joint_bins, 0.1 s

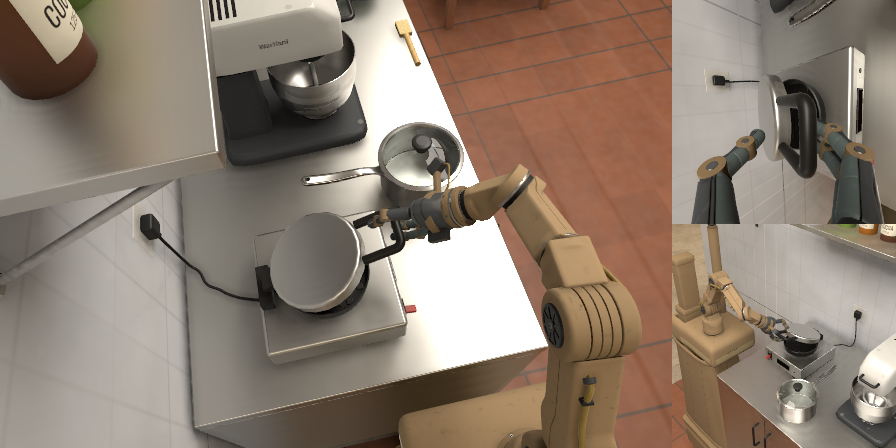R joints 6 24 93 38 72 43, 449 131 1132, 30 71 -63, 0 -66 -75, 42, tips 0 -26 122, 10 31 124, -10 28 123. Torso joints 509. Camera 68 228 1853, 49 -2 -87, -20 -98 -9

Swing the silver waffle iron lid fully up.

124 122 121 128 133 139 62 128 128 128 128 126 128 128 127 128 128
